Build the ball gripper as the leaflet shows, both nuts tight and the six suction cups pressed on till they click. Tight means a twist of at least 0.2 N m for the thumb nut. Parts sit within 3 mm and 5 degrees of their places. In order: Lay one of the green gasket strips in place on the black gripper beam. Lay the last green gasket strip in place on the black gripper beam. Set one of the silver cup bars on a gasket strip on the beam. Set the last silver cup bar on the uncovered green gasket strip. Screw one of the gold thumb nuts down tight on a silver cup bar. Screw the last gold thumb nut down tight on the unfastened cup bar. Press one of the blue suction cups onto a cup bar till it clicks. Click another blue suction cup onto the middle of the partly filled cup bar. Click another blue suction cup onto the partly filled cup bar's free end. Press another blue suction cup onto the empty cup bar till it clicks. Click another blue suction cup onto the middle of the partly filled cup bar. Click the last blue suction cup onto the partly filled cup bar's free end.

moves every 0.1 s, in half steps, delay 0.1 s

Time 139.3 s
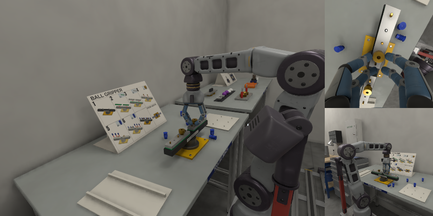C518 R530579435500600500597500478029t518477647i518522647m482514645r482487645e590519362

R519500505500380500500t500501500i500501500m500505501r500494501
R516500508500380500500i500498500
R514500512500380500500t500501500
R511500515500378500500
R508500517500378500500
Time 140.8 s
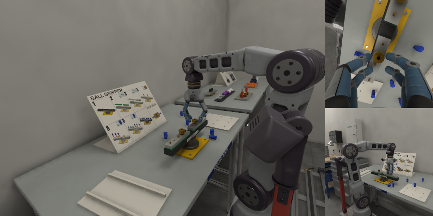C518 R531579444500600499401501517031t518477647i518523647m482523646r482477646e585518366

R483500494500380500500
R484500492500380502500
R486500488500378502500
R489500485500378500500
R492500482500380500500
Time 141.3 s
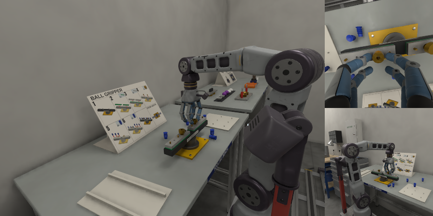C518 R527579442500600499438500422031t518477647i518523647m482523646r482477646e585518367

R496500483500380500500
R501500482500380500500
R504500483500386500500
R503500488500426500500
R501500496500470500500
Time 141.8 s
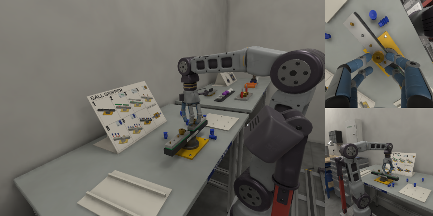C518 R527579438500600500537500407031t518477647i518523647m482523646r482477646e587519365

R500500500
hold
Rt500502500i500498500m500499500r500501500
R500500500500504500500t500506500i500495500m500496500r500505500
R500500502500514500500i500495500
R499500506500542500500t500501500i500495500m500495500r500505500
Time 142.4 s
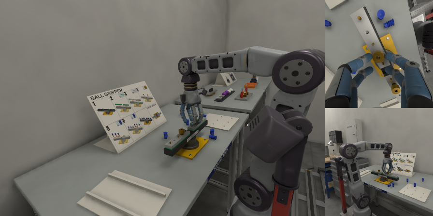C518 R527579437500600500548500412027t518479647i518522647m482522646r482478646e588519365

R497500512500572500500t500505498i500494498m500495498r500505498
R498500516500598500500t500515495i500482493m500484494r500516494
R500500516500612500500t500521491i500474488m500476489r500524489
R504500517500618500500t500521490i500472486m500478489r500522489
R508500517500620500500t500520492i500474488m500487494r500513494
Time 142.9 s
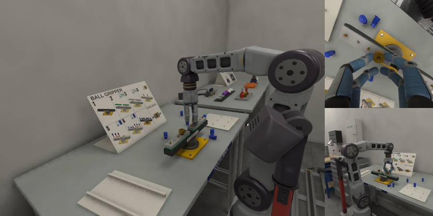C518 R526579440500600500485500401019t518482647i518517646m482506642r482494642e586518367

R511500515500622500500t500517493i500477490m500491496r500509496
R514500512500622500500t501515495i500480492m500493498r500507498
R516500508500620500500t501514495i500482493m500495498r500505498
R517500504500620500500t501513496i500483494m500496499r500504499
R518500501500622500500t500511496i500486495m500499499r500502499
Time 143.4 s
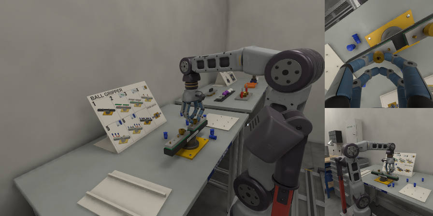C518 R529579444500600500406500466019t518482647i518518646m482506642r482494642e584518367

R517500496500622500500t500510497i500488496m500501500r500499500
R517500492500620498500t500508498i500490497m500502501r500498501
R515500489500620498500t500507497i500491497m500503501r500497501
R514502487500620500500t500507497i500492497m500503501r500497501
R510502484500622500500t500506498i500493498m500504501r500496501
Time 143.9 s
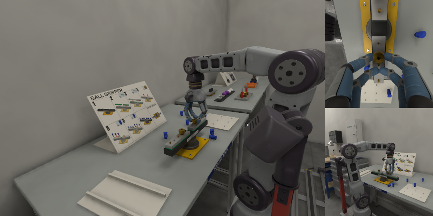C518 R534579443501600500425501566020t518482647i518518647m482509643r482492643e586519364

R507500481500622500500i500491498m500502501r500498501
R503500480500620500500t501508497i500487496m500497499r500502499
R499500481500620500500t501509497i500486495m500495498r500505498
R494502482500622500500r500504498
R492502483500622500500t500507498i499487496m500499500r500501500
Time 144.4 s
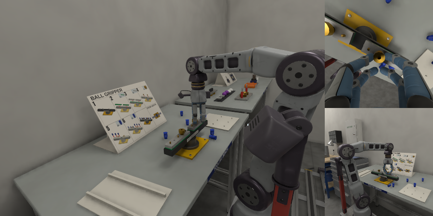C518 R535579438500600500521500598020t518483647i518519647m482509643r482492643e588520361

R489500485500620500500i499488496m500501501r500499501
R486500488500620500500i499489497m500502501
R484500492500622500500t500507498i499490497m500502501r500498501
R483502496500622500500t500506498i499491497m500503501r500497501
R482502499500620500500t500505498i499492498m500503501r500497501
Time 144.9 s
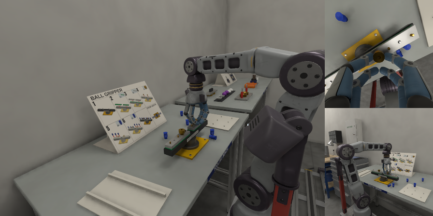C518 R532579435500600500596500528020t518482647i518519647m482509644r482492644e590520361

R481500503500620500500i499493498m500503501r500497501
R484500506500614500500
R490502506500574500500t500507498i500490497m500499500r500501500
R496502501500530500500t500508498i500489496m500497499r500503499
Rt500506498i500491497m500499499r500501499
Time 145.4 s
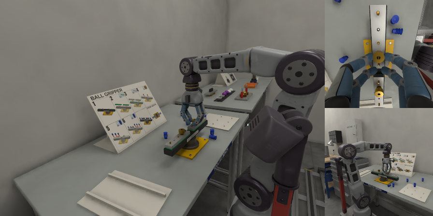C518 R528579436500600500579500439021t518482647i518518647m482512645r482488645e589519364

Rt500507498
R500500500t500505498i500493498
Rt500502499i500498499
R500500500498498500500t500499500i500501500
R500502498500496500500
R502502499500488500500t500499500m500501501r500499501
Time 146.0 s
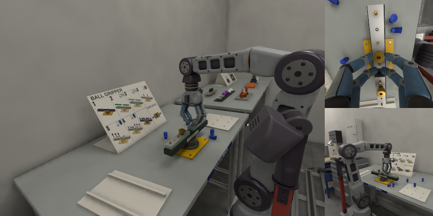C518 R528579436501600499578499438023t518481647i518520647m482511644r482490644e589519364

R505500495500460502500t500499500i500501500m500502501r500498501
R510500494500428500500t500497500i500503500m500504501r500496501
R516498496500402500500t500496500i500505500m500508501r500492501
R517500498500388500500t500497499m500508501r500491501
R518500501500382500500t500499499i500502500m500507501r500492501
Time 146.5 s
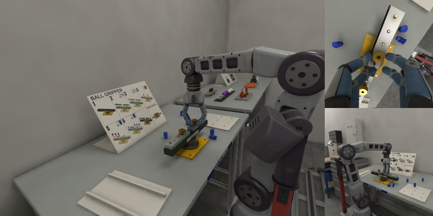C518 R530579435500600500599500488031t518476647i518523647m482517645r482484645e590520362

R517500504500380500500i500499500m500505501r500495501
R516500508500378500500t500501500
R514500512500378500500
R511500513500380500500
R508500517498380500500r500499500
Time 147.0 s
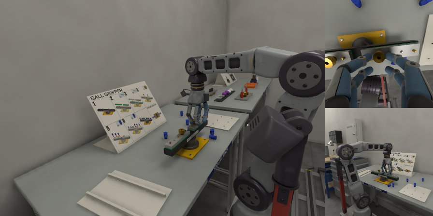C518 R534579437500600500558500581030t518477646i518523647m482523646r482478646e590520360

R506500518500378500500
R501500519500378500500
R498500518500380500500
R493500519500380500500
R490500516500378500500
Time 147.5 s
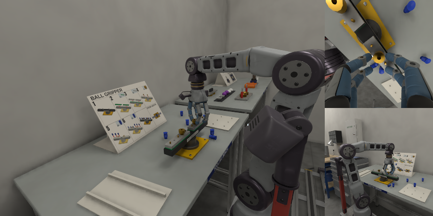C518 R535579441500600499457501591030t518477647i518523647m482523646r482477646e587519362

R486500513500378500500
R483500508500380500500
R482500506500380500500
R481500501500380500500
R482500499500378500500
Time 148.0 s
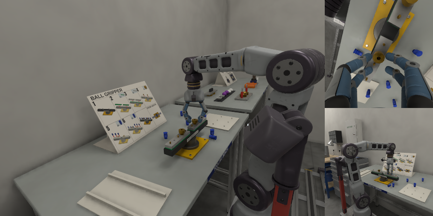C518 R531579444501600500400501506030t518477647i518523647m482523646r482477646e585518366

R483500494500378502500
R484502492500380500500
R486500488500380500500
R489500485500380500500
R494500482500380502500
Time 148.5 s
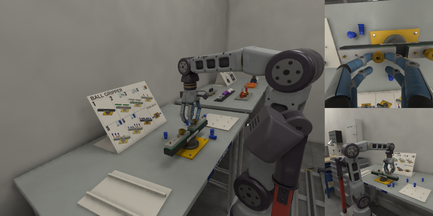C518 R527579442500600500447500415030t518477647i518523647m482523646r482477646e585518367

R497500481500378500500
R501500482500378500500
R502500484500388500500
R502500490500428500500
R501500496500470500500
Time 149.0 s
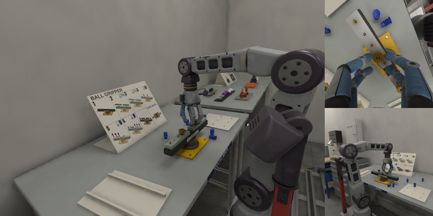C518 R527579438500600500544500410030t518477647i518523647m482523646r482477646e587519365

hold
hold
R500500500500504500500t500502500i500498500m500499500r500501500
R500500502500514500500t500505500i500494500m500496500r500505500
R499500506500542500500t500508500i500491500m500492500r500508500
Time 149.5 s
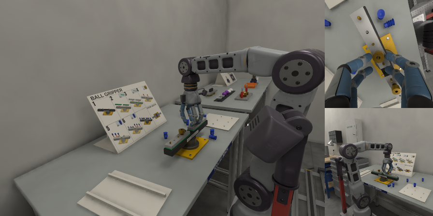C518 R527579437500600500548500412028t518478647i518522647m482522646r482477646e588519365

R497500512500572500500t500499500i500494500m500490500r500510500
R498500514500598500500t500499499i500500499m500496500r500505500
R500500516500614500500t500499499m500496500r500504500
R503500519500622500500t500514496i500482493m500487494r500513494
R508500518500622500500t500525490i500467484m500473485r500527485
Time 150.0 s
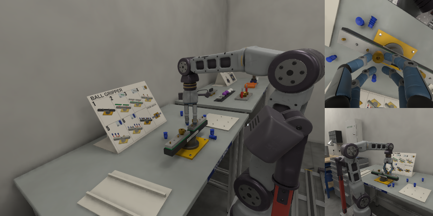C518 R526579441500600500474500403024t518479646i518519646m482513646r482487646e586518366

R511500515500622500500t500531485i500458475m500466477r500534477
R514500512500622500500i500458475m500473482r500527482
R516500508500624500500
R517500504500624500500
R518500501500624500500
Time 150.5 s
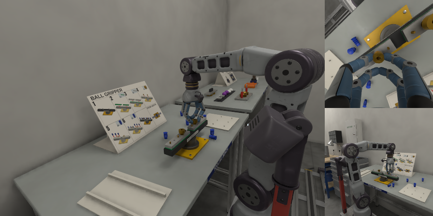C518 R530579444500600500402500478019t518482646i518517646m482505642r482495642e584518367

R519500497500622500500
R518500492500622500500
R516500487500622500500
R514500485500624500500
R510500484498618500500
